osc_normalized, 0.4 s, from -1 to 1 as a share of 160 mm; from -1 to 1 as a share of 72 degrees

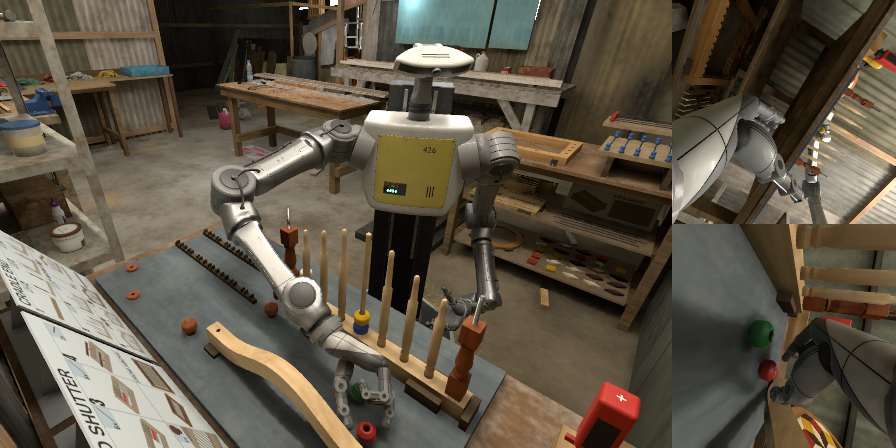R 778 -37 807, 80 22 -56, -26 97 0, 29, tips 13 19 134, 16 82 135, 7 47 81, -11 44 71. L 260 138 634, 32 -56 77, -84 22 50, 104, tips 9 10 133, 25 -112 135, 6 -113 135, -11 -113 131. Base. Camera 1153 -26 1395, -86 -17 -49, -20 98 2

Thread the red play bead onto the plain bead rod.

[0.002, -0.001, -0.115, 0.000, 0.000, 0.000, 0.44, 0.000, 0.000, 0.000, 0.000, 0.000, 0.000, 0.000, 0.000, 0.000, 0.000, 0.000, 0.000, 0.000, 0.000, 0.000, 0.000, 0.000, 0.000, -1.00, 0.000, 0.000, 0.000, 0.000, 0.000, 0.000, 0.000, 0.000, 0.000, 0.000, 0.000, 0.000, 0.000, 0.000, 0.000]
